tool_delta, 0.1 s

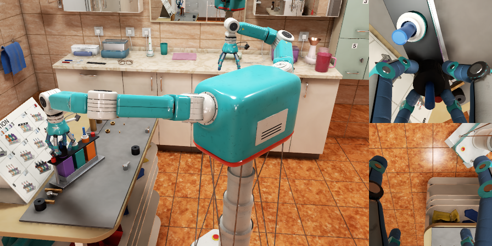R 242 549 1707, 0 100 0, -77 0 -64, 126, tips 0 -73 123, 72 0 123, 0 72 123, -72 0 123. L -492 704 1115, 0 100 -1, 100 0 1, 44, tips 0 28 123, 29 0 123, 0 -29 123, -29 0 123. Base. Camera 868, 0 47 88, 100 0 0

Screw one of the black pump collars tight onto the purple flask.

R500500500i500500500r500500500 L500500496500501460501t500500500i500500500m500500500r501500500 B500500500
